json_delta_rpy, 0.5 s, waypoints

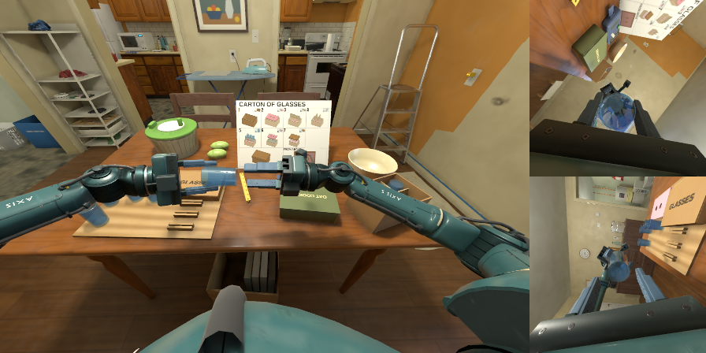R 441 -34 993, 18 98 0, 34 -6 -94, 62. L 465 59 989, 17 -97 -17, 43 -8 90, 51. Base. Head -9 40. Camera 113 -14 1267, 76 -12 -64, -16 -99 0

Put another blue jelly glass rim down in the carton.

{"right": {"position": {"x": 4.2, "y": 29.1, "z": -2.2}, "rotation": {"roll": 0.1, "pitch": -0.3, "yaw": 0.1}}, "left": {"position": {"x": 0.0, "y": 0.0, "z": -0.1}, "rotation": {"roll": 0.0, "pitch": 0.0, "yaw": -0.1}, "grip": 0.38}}
